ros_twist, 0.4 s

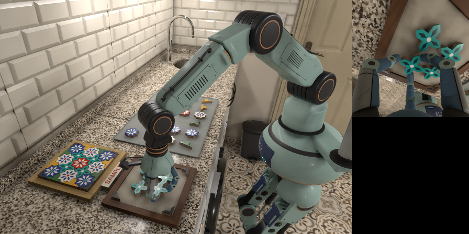R 525 292 41, -1 0 -100, -29 -96 0, 48, tips 0 -32 146, 28 15 146, -27 16 146. Base. Camera 485 795 596, -1 -86 -51, -100 0 3

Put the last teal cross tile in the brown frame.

twist: {linear: {x: 0.001, y: 0.000, z: -0.021}, angular: {x: 0.00, y: 0.00, z: 0.00}}
gripper: {position: 0.033}
thumb: {thumb_x: 0.000, thumb_y: 0.000, thumb_z: 0.000}
index: {index_x: 0.000, index_y: 0.000, index_z: 0.000}
middle: {middle_x: 0.000, middle_y: 0.000, middle_z: 0.000}
cmd_vel: {linear: {x: 0.000, y: 0.000}, angular: {z: 0.000}}
